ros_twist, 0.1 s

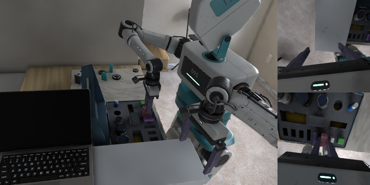R 297 -101 966, -1 0 -100, -22 -98 0, 25. L 350 320 1147, 0 0 -100, 0 -100 0, 128. Base. Camera 770 664 1749, -38 -70 -61, -91 40 10

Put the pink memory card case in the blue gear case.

right_twist: {linear: {x: -0.011, y: 0.002, z: -0.031}, angular: {x: 0.00, y: 0.00, z: 0.00}}
right_gripper: {position: 0.000}
left_twist: {linear: {x: 0.000, y: 0.000, z: 0.000}, angular: {x: 0.00, y: 0.00, z: 0.00}}
left_gripper: {position: 0.128}
cmd_vel: {linear: {x: 0.000, y: 0.000}, angular: {z: 0.00}}
